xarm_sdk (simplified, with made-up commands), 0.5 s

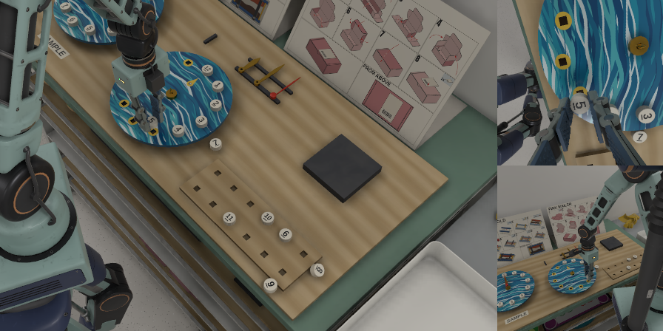R 294 239 92, -1 -2 -100, 91 42 -1, 24. Base. Camera 187 -651 1192, 20 53 -83, 94 -35 0
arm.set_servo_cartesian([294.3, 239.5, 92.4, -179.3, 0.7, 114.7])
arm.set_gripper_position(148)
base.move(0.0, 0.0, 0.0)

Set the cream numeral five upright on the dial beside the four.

arm.set_servo_cartesian([294.1, 239.5, 78.8, -179.7, 0.1, 114.7])
arm.set_gripper_position(0)
base.move(0.1, 0.1, 0.0)
